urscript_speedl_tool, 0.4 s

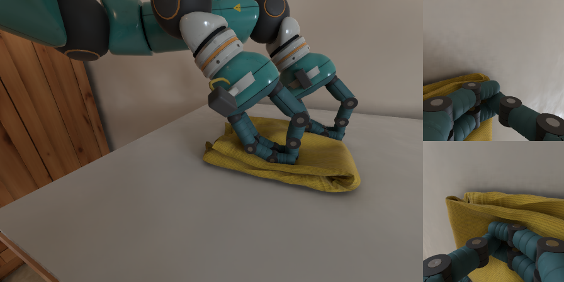R 111 119 213, 63 76 -18, -69 65 32, 0, tips 0 -2 144, 12 3 145, -12 3 146. L 231 119 292, 58 77 -27, 70 -64 -32, 0, tips 0 2 144, 12 -2 146, -12 -2 146. Base. Head 24 26. Camera 947, 0 44 90, 100 0 0

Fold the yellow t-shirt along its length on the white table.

speedl(in_tool([0.001, 0.008, 0.009, 0.00, 0.00, 0.00]), a=5) # right
rq_move(255) # right
set_thumb([0.000, 0.000, 0.000]) # right
set_index([0.000, 0.000, 0.000]) # right
set_middle([0.000, 0.000, 0.000]) # right
speedl(in_tool([0.001, -0.006, 0.010, 0.00, 0.00, 0.00]), a=5) # left
rq_move(255) # left
set_thumb([0.000, 0.000, 0.000]) # left
set_index([0.000, 0.000, 0.000]) # left
set_middle([0.000, 0.000, 0.000]) # left
set_base([0.000, 0.000, 0.000])
set_head([0.00, 0.00])
